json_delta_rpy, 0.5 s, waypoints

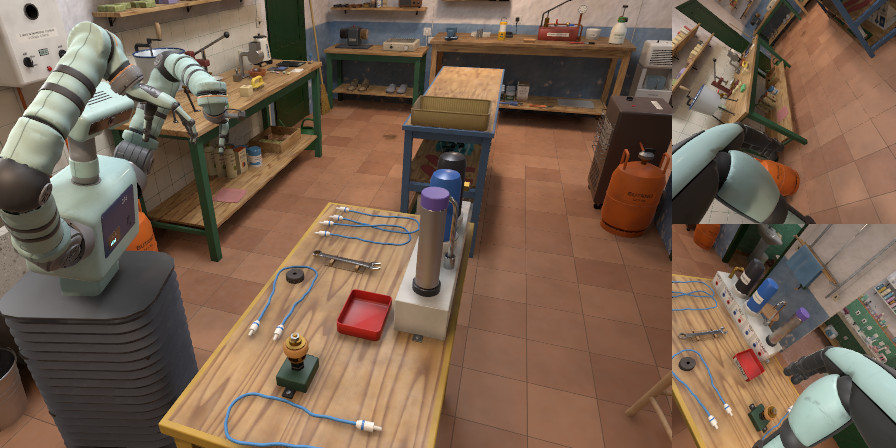R 368 -166 1346, 0 0 -100, 100 0 0, 81, tips 13 -10 103, 18 89 104, 3 90 105. L 352 239 1176, -12 -1 -99, 12 -99 0, 81, tips 13 10 103, 18 -89 104, 3 -90 105. Base. Camera 746 -1056 1662, -4 86 -50, 100 4 -2

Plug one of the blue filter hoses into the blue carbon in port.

{"right": {"position": {"x": 3.2, "y": 2.2, "z": -0.6}, "rotation": {"roll": -0.2, "pitch": 0.1, "yaw": 0.0}}, "left": {"position": {"x": 2.8, "y": 1.8, "z": -1.3}, "rotation": {"roll": -0.1, "pitch": 0.1, "yaw": 0.0}, "index": {"index_x": 0.0, "index_y": 0.1, "index_z": 0.0}, "middle": {"middle_x": 0.0, "middle_y": 0.1, "middle_z": 0.0}}, "base": {"forward": 97.6, "left": 80.1, "turn_left": -5.5}}
